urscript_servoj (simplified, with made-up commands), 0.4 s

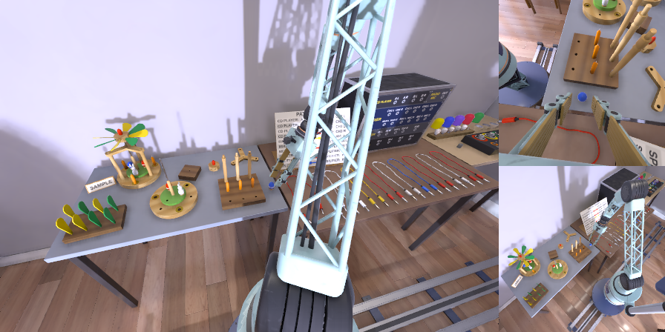R joints 68 36 123 34 40 -151, 350 -472 82, 25 34 -91, 80 -60 0, 53. Torso joints 42. Base. Camera 33 144 722, 48 -60 -64, -78 -62 0
servoj([1.1895, 0.6271, 2.1414, 0.5933, 0.7002, -2.6342])
rq_move(178)
set_torso([0.042])
set_base([0.000, 0.000, 0.0000])

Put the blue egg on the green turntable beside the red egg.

servoj([1.1678, 0.6731, 2.1649, 0.6563, 0.6404, -2.6891])
set_base([0.000, 0.000, -0.0001])
